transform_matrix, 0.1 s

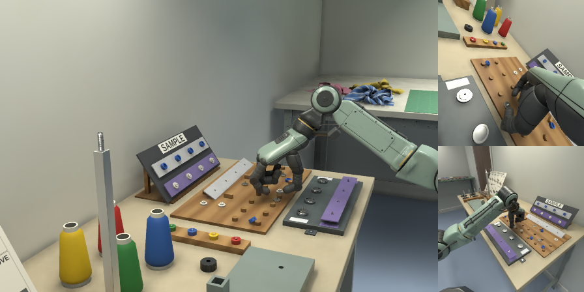R 645 6 826, 0 0 -100, 87 49 0, 18, tips 22 30 129, 23 83 131, 8 53 89, -13 49 80. Camera 345 1061 1272, 38 -88 -28, -92 -39 -1
matrix: -0.487 0.874 0.002 0.645 0.874 0.487 0.001 0.006 0.000 0.002 -1.000 0.826; gripper: 0.018; thumb: 0.022 0.030 0.129; index: 0.023 0.083 0.131; middle: 0.008 0.053 0.089; ring: -0.013 0.049 0.080

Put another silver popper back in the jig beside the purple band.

matrix: -0.487 0.874 0.002 0.645 0.874 0.487 0.000 0.007 -0.001 0.002 -1.000 0.821; gripper: 0.015; thumb: 0.022 0.033 0.129; index: 0.023 0.079 0.131; middle: 0.007 0.052 0.089
